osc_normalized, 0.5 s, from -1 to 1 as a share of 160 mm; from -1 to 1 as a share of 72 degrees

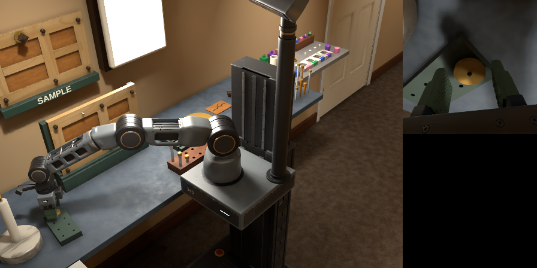R 568 -373 874, 0 0 -100, -60 -80 1, 54. Base. Camera 969 874 1964, -57 -61 -56, -71 70 -5

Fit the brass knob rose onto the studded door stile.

[-0.001, 0.000, -0.046, 0.000, 0.000, 0.000, 0.70, 0.000, 0.000, 0.000]
